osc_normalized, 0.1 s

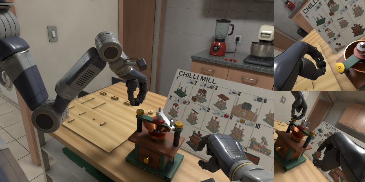R 582 -138 1026, 4 65 -76, 27 73 63, 12, tips 15 28 125, 15 65 126, 6 44 74, -10 40 66, -22 40 59. L 488 128 1074, 0 0 -100, -86 -51 -1, 18, tips 15 -29 124, 23 -62 125, 6 -63 125, -10 -42 56, -22 -42 51. Base. Camera 269 -473 1392, 31 86 -40, 94 -33 3

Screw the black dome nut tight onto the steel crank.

[0.000, 0.000, 0.000, 0.000, 0.000, 0.000, 0.76, 0.000, 0.000, 0.000, 0.000, 0.000, 0.000, 0.000, 0.000, 0.000, 0.000, 0.000, 0.000, 0.000, 0.000, 0.000, 0.037, -0.089, 0.076, 0.000, 0.000, 0.121, 0.92, 0.000, 0.000, 0.000, 0.000, 0.000, 0.000, 0.000, 0.000, 0.000, 0.000, 0.000, 0.000, 0.000, 0.000, 0.000, 0.000, 0.000, 0.000]
